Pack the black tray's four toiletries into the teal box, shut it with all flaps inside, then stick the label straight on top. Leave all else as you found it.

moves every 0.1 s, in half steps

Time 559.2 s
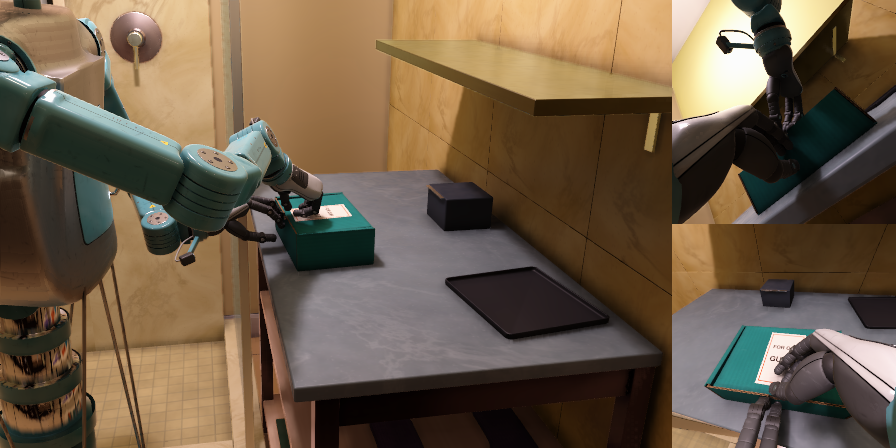C520 R483610574478575562597521508007t515533624i521560625m504549621e459568469 L472622573584550522452587487017t515469624i521437625m504437625e388597622

Rm500499499 Li501497501
Rm499503501
Rm499506502 Li500497501
Rm499507503
R502500500t500495500i500505500m499512504 L500498500t500506500i500491500m501492500
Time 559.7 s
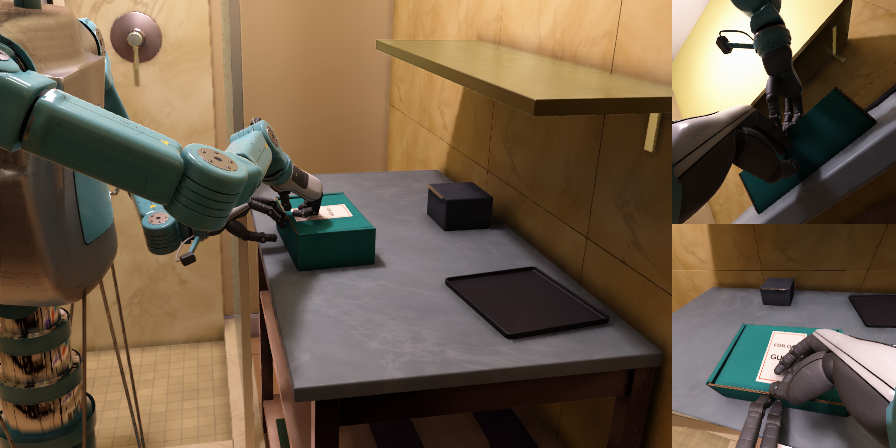C520 R483610574478575562597522508007t515533624i521560625m503550621e459568469 L472622573584550522452587487018t515469624i521437626m504436626e388597622

R502492500t500490500i500510500m499517504e506490499 L492496499t500511501i500483500m501485500
R502478498t500485500i500515500m500527504e510482497 L482490498t500513500i500480499m501484499
R503462494t500483500i500517500m499533502 L471482496i500484499m500491500
R504446487t500482500i500517500m502525500 L466472502t500502500i500497499m499502500
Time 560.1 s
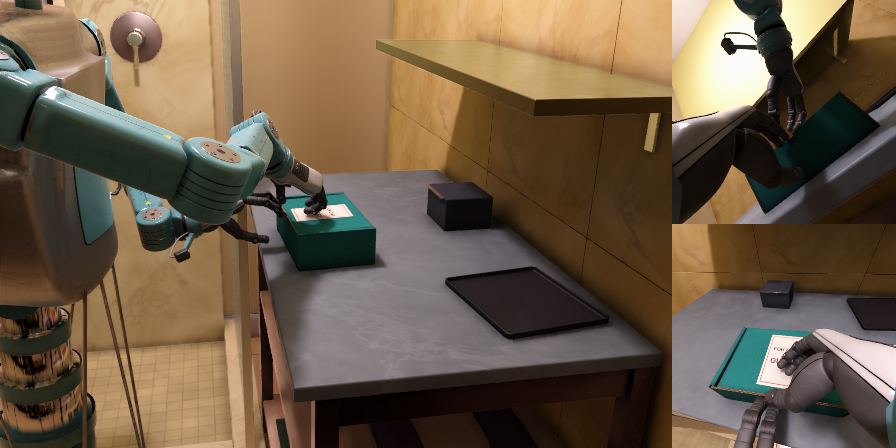C520 R483605573478575562597522508043t515519624i521576625m503578625e460565468 L469619573583550522451586487048t515482624i521417625m505420625e386597623

R506438473t500482500i500517500m501517500 L466458519t500504500i500501500m499500500
R509436464t500482500i500517500m501512500 L472448532t500509500i500498501m499493500e485468542
R513438460t501484499i500517499m500513500 L475446538t500515500i500491501m500487500e488462546
R510448466t500486498i500513498m500511500 L482452533t500517500i500487500m500484500e489466538
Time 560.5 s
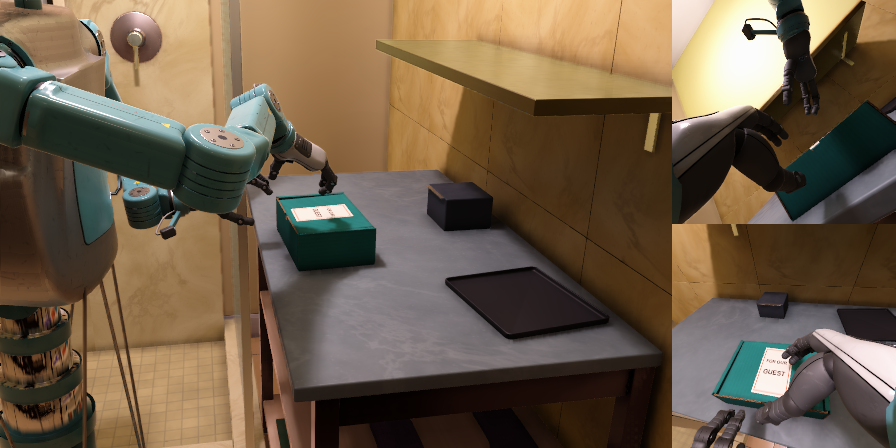C520 R485592566478575562597522508088t515496624i521599625m504599625e463559462 L462609579583551522451586487062t515491625i521413626m504415626e382591631

R507462477i500507499 L487468524t501517500i500484500m500483500e491476525
R504480487t500496499 L494482513t501516498m500484499e496486513
Li500492498e501494504
Lm500495500
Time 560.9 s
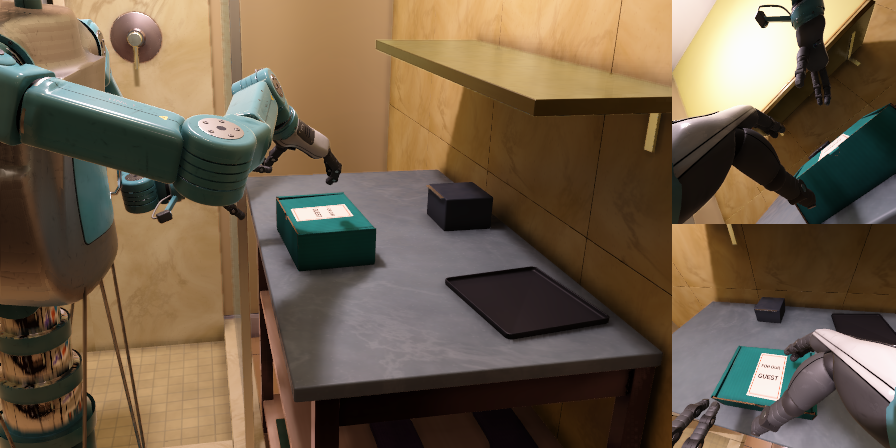C520 R486587563478575562597522508096t515488623i521606624m504606625e464556458 L461604582583550522451586487096t515510623i521398626m504395625e381587635

R498500500
R498500500
R500500500 L500500500
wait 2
L498500498
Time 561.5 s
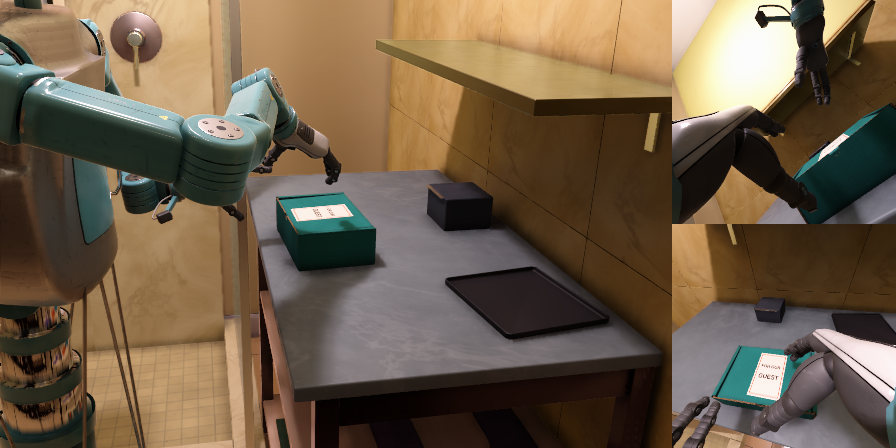C520 R486587563478575562597522508096t515488623i521606624m504606625e464556458 L461604582583550522451586487096t515512623i521399626m504393625e381587635

hold
L498500500
hold
hold
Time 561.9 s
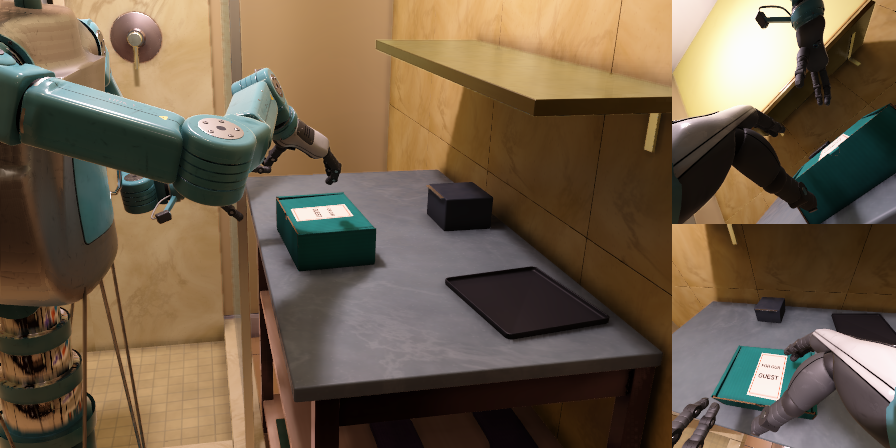C520 R486587563478575562597522508096t515488623i521606624m504606625e464556458 L460604582583550522451586487096t515512623i521399626m504393625e381587635

hold
hold
hold
hold
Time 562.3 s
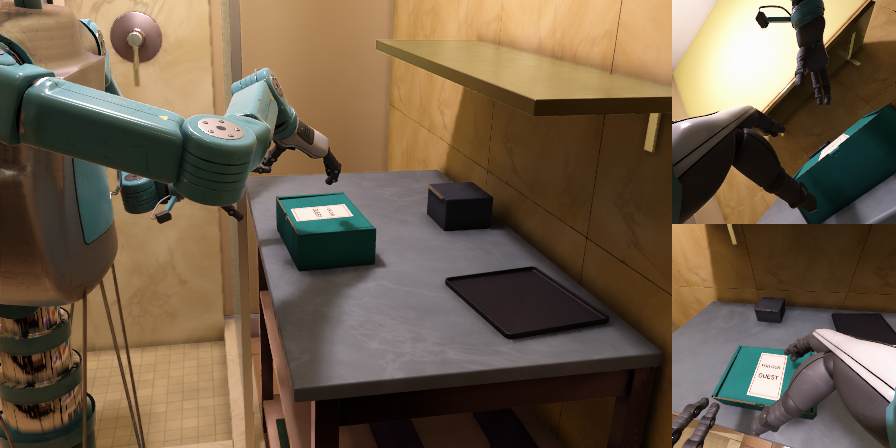C520 R486587563478575562597522508096t515488623i521606624m504606625e464556458 L460604582583550522451586487096t515512623i521399626m504393625e381587635

hold
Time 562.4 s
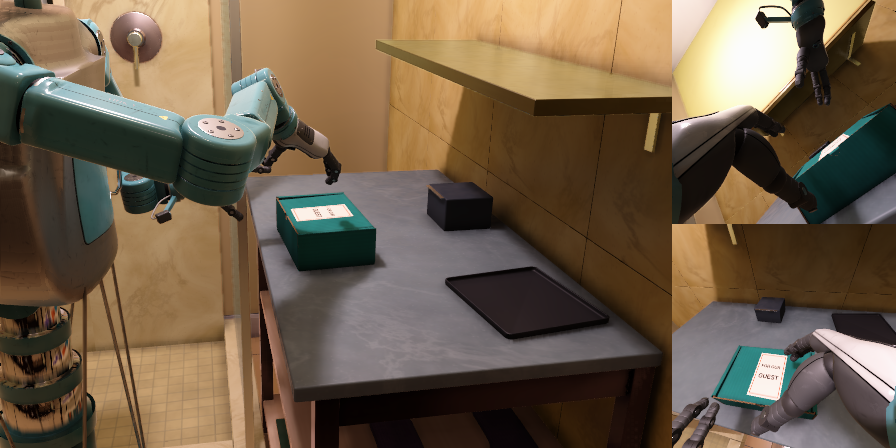C520 R486587563478575562597522508096t515488623i521606624m504606625e464556458 L460604582583550522451586487096t515512623i521399626m504393625e381587635

hold
hold
hold
hold
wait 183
done
